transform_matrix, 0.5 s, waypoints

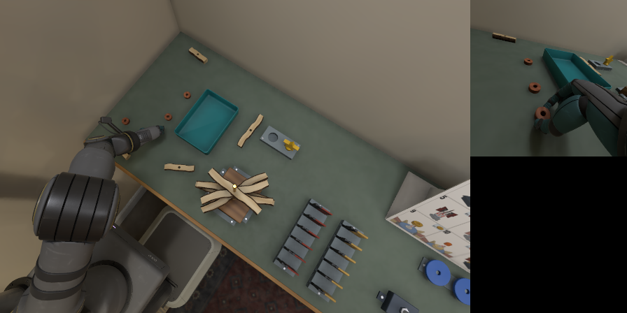R 475 239 15, 28 32 -91, 76 -65 0, 11, tips 13 22 104, 13 56 105, 6 36 57. Base. Camera 417 -138 729, 19 13 -97, 57 -82 0
matrix: 0.593 0.756 0.278 0.475 0.684 -0.655 0.322 0.239 0.425 -0.001 -0.905 0.015; gripper: 0.011; thumb: 0.013 0.022 0.104; index: 0.013 0.056 0.105; middle: 0.006 0.036 0.057
base: 0.000 0.000 0.000

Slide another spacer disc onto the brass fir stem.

matrix: 0.743 0.569 0.352 0.438 0.515 -0.822 0.243 0.154 0.428 0.000 -0.904 0.135; gripper: 0.000; thumb: 0.013 0.027 0.104; index: 0.014 0.051 0.104
